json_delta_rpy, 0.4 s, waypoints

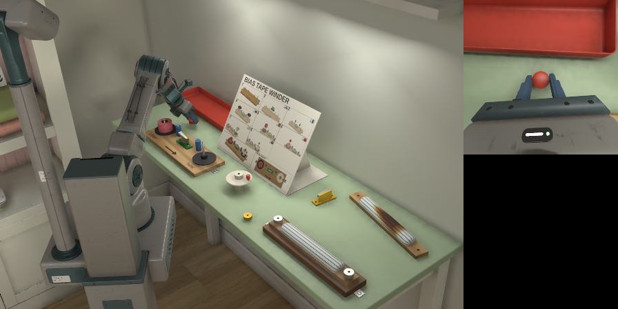R 770 -147 38, 35 -38 -86, -73 -68 1, 35. Base. Camera -1304 -386 1141, 85 4 -53, 0 -100 -6

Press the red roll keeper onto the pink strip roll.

{"arm": {"position": {"x": -47.4, "y": 51.0, "z": 58.5}, "rotation": {"roll": 0.0, "pitch": 0.7, "yaw": 5.8}, "grip": 0.23}, "base": {"forward": -0.1, "left": 0.0, "turn_left": 0.0}}
